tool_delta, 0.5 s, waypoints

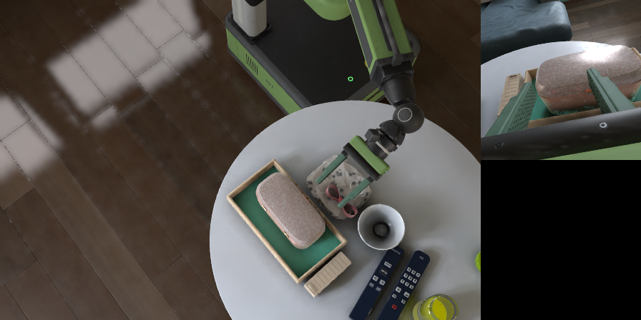R 159 1464 407, -70 40 -59, -64 0 77, 69. Camera 1616, -4 95 32, 100 5 0

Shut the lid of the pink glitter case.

R499492488500502500540
